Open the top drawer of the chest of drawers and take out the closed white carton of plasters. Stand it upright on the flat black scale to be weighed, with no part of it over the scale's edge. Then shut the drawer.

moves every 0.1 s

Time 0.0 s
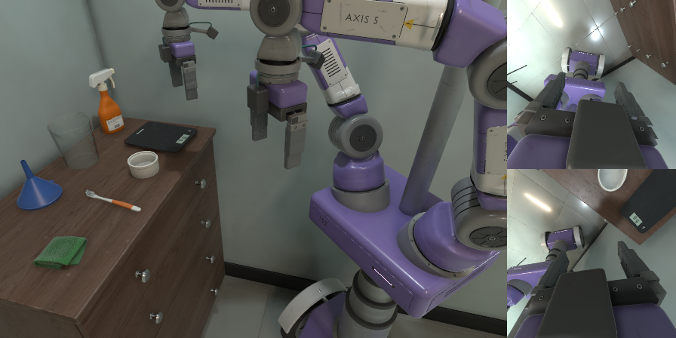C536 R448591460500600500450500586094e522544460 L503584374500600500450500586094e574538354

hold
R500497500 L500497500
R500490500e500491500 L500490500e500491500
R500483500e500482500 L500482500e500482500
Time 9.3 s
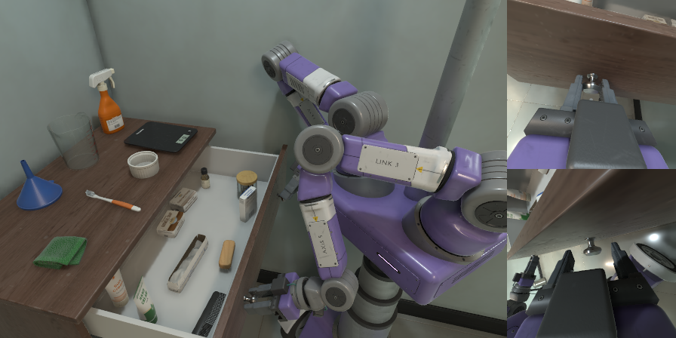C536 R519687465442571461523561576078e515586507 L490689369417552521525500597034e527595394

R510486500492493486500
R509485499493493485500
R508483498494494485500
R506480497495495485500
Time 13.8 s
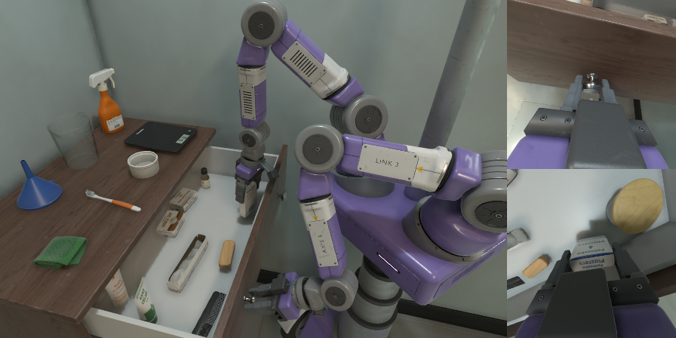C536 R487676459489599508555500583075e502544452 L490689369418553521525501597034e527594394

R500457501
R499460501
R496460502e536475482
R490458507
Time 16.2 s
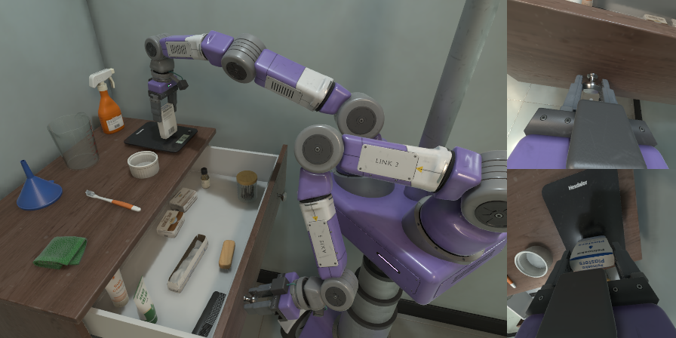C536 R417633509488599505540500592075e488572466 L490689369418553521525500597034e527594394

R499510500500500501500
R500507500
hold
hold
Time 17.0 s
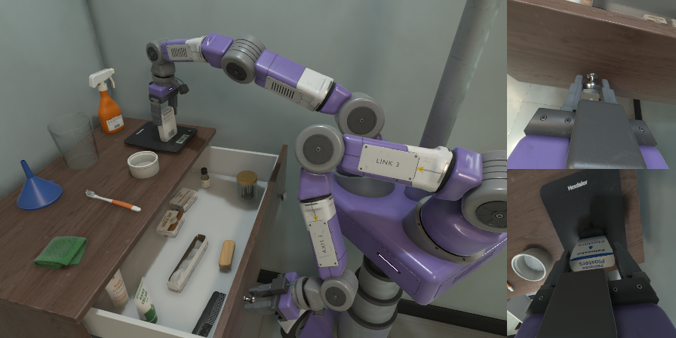C536 R417636509487599506540500592086e488572465 L490689369418553521525500597034e527594394

hold
hold
R501498500 L499501502
R501491500 L494501503
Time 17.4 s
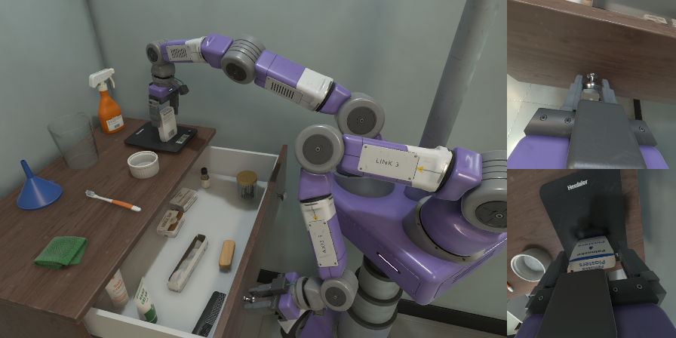C536 R417636509487599506540500592094e488572465 L490689369418553521525500597034e527594394

R502482499 L487501505
R503475499 L478501507
R504474498 L469501510e502497504
R510478494 L460501512e502496504
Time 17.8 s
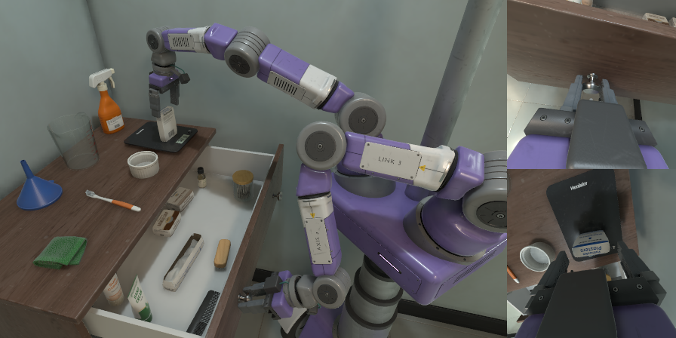C536 R419627508487599506540500592094e490566465 L486689370418554521525500597034e528593395

R520484490 L453500514e501497501
R530486485e521456477 L449500515e500499500
R535488482e527454477 L446500516e499502498
R535490482 L446500516e498503496
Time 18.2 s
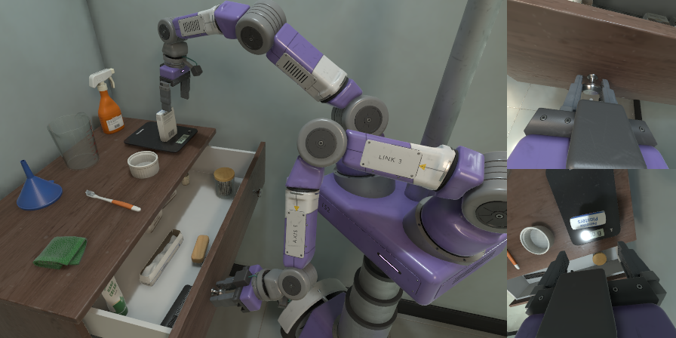C536 R430619503486599506540500592094e500548456 L469690374418554521525500597034e528592394

R532493484 L446499516e497507494
R524495488 L447499515e497510494
R515497493 L447499515e496512491
R505500497 L447499515e495517489
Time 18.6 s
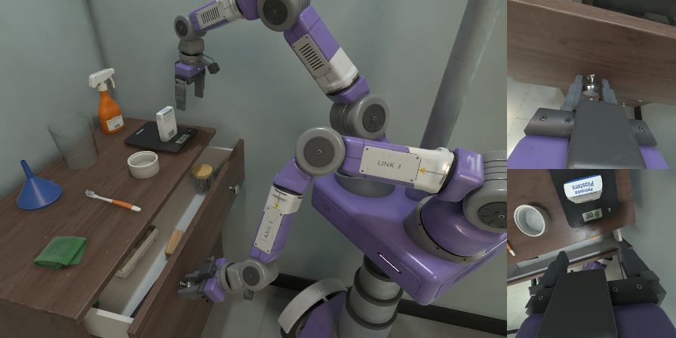C536 R444615496486599506540500592094e511536453 L446690380419554521525500597034e526595391

L449498514
L453499513
L459499512
L467499509
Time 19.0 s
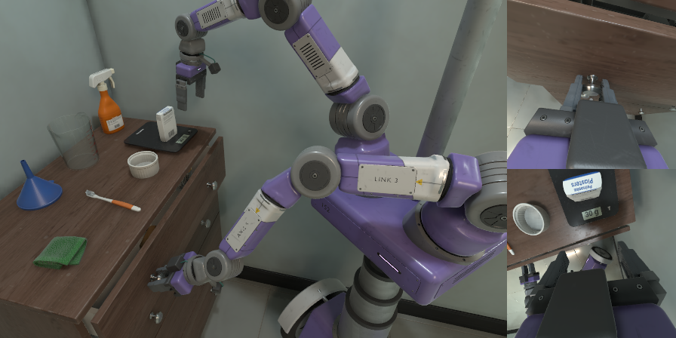C536 R444615496487599506540500592094e511537453 L426690385418554521525500597034e524604384

L475499507
L481499506
R499501500 L483499505
L484499505
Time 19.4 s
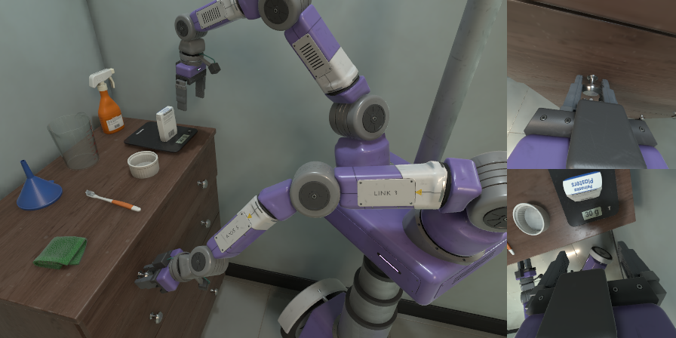C536 R444615496487599506540500592094e511537453 L419690387419554521525500597034e524611379

L485499504
L489498503
hold
hold
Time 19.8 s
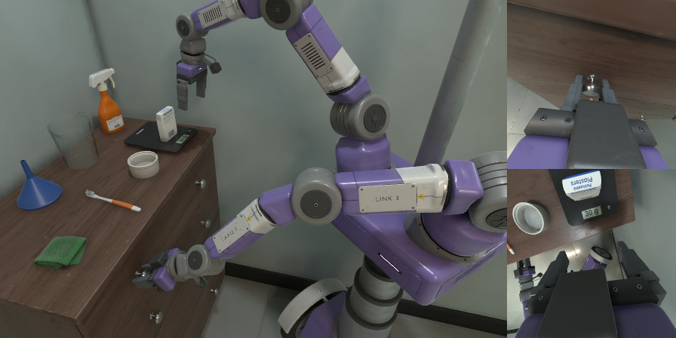C536 R444615496487599506540500592094e511537453 L418690388419554521525500597034e524612378

hold
hold
hold
R495503501
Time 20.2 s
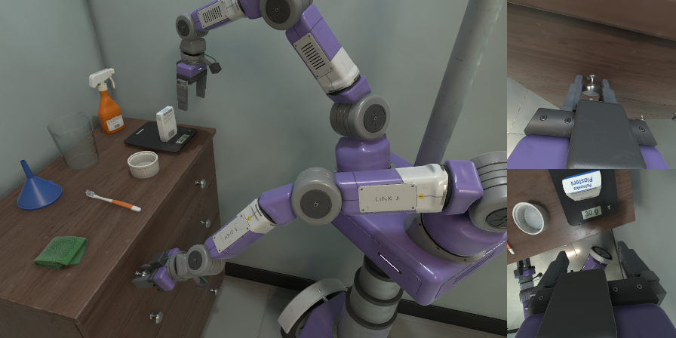C536 R444615496487599506540500592094e511537453 L418690388419554521525500597034e524613378

R494503501
R493503500
R494503500
hold
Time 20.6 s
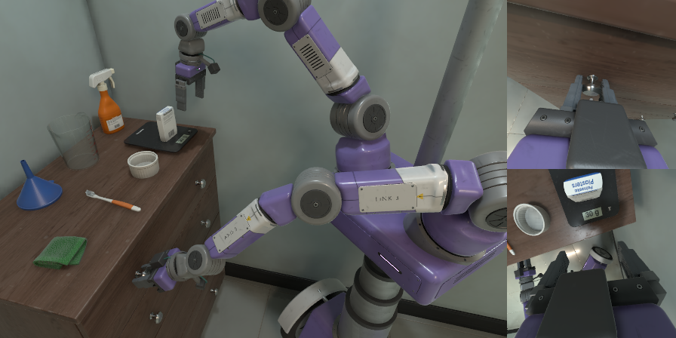C536 R443615496487599506540500592094e510537453 L418690388419554521525500597034e524613378

hold
L495499502500500501526
L500499500
L501499500
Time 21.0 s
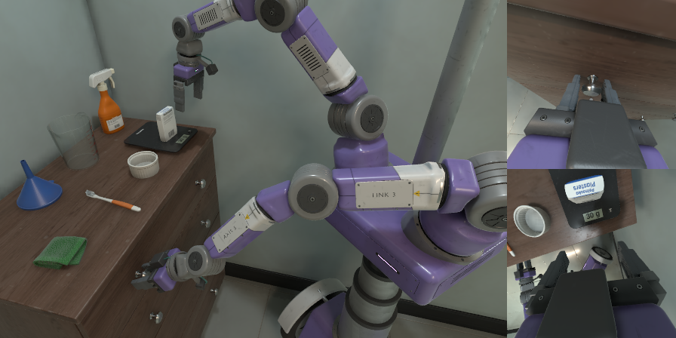C536 R442616496487599506540500592094e510537453 L418690388418554521525500597049e524611379

L503499500
L507496498
L512492496
R499501500 L520487494
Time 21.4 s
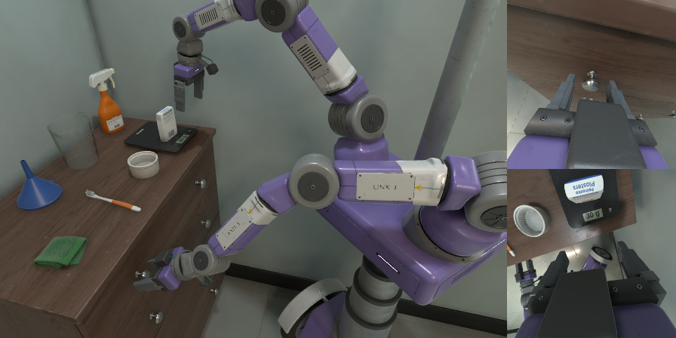C536 R442616496487599506540500592094e510537453 L422687387418553521525500597060e524606382

R500500500 L527483492e504466518
L529481492e505467517
L527483493e506470513
L521487494
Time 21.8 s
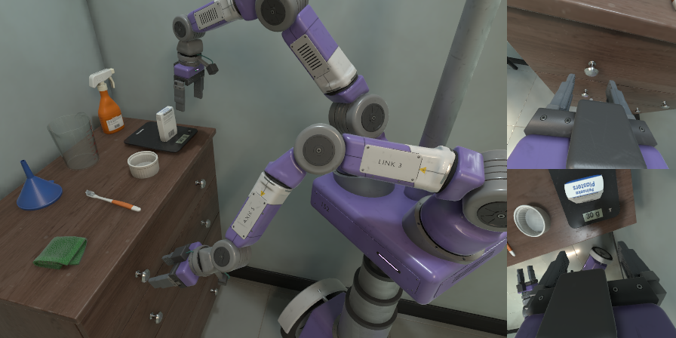C536 R442616496487599506540500592094e510537453 L434679384418553521525500597060e526591389

L514492496
L507496498
hold
L500500500
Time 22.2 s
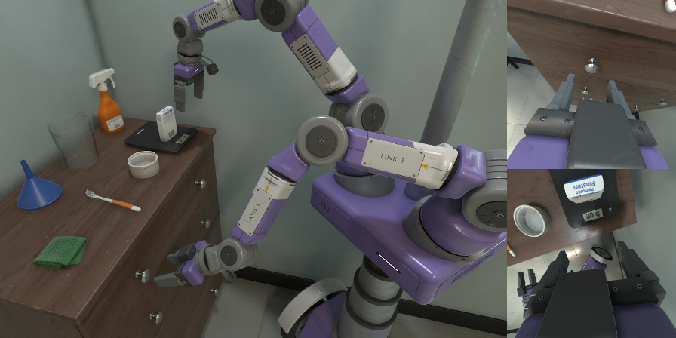C536 R442616496487599506540500592094e510537453 L437678383418553521525500597060e527587390

hold
hold
hold
hold
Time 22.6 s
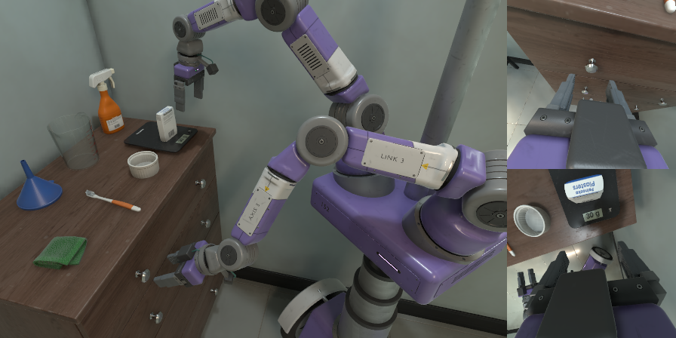C536 R442616496487599506540500592094e510537453 L436677383418553521525500597060e527587390

hold
hold
hold
hold
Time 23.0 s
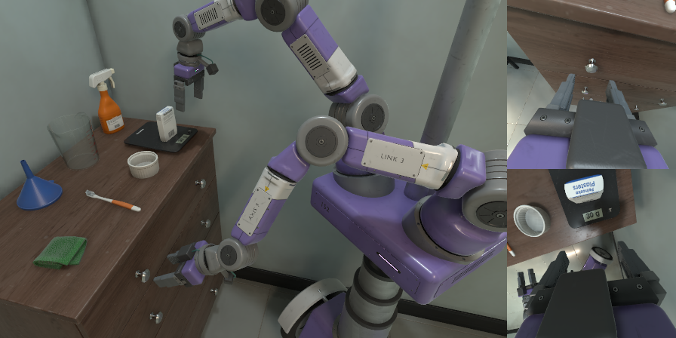C536 R442616496487599506540500592094e510537453 L436677383418553521525500597060e527587390

done
